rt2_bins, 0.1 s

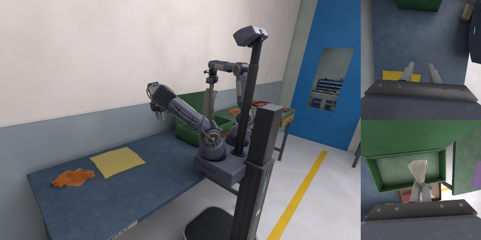R 490 -367 1228, 9 -18 -98, -2 -98 18, 7. L 451 235 1092, 0 -26 -96, -100 1 0, 38. Base. Camera -501 1013 1523, 66 -67 -33, -70 -71 6

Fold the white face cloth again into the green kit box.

0 128 128 128 128 128 128 243 128 128 128 128 128 128 166 128 128 128
